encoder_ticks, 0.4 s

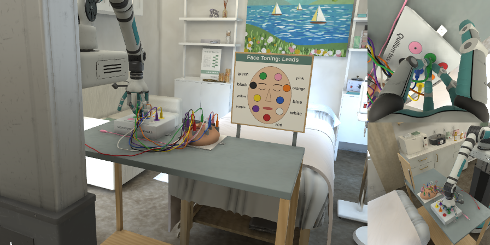R joints -18 65 71 0 44 33, 677 196 92, 0 0 -100, 96 -26 0, 8, tips 0 -11 146, 91 -30 144, 8 11 147, -8 9 146, -91 -29 144. Torso joints 877. Base. Camera -589 -612 430, 88 40 -25, 42 -91 3
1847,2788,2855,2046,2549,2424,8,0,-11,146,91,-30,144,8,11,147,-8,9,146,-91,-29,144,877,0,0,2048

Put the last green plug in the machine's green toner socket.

1844,2794,2847,2047,2551,2426,0,0,-6,144,92,-30,144,4,6,143,-5,6,144,-93,-30,144,877,0,0,2048
